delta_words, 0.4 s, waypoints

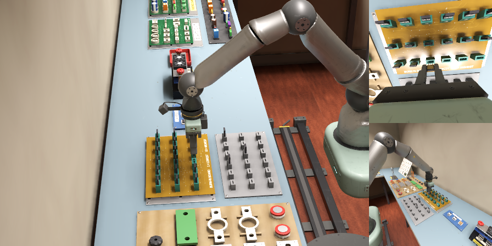R -15 1094 1589, 0 100 0, -4 0 100, 19. Base. Camera 1984, -2 53 85, 100 4 0

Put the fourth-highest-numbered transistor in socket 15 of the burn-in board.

R down 15 tipaway 0 close 19 B500500500
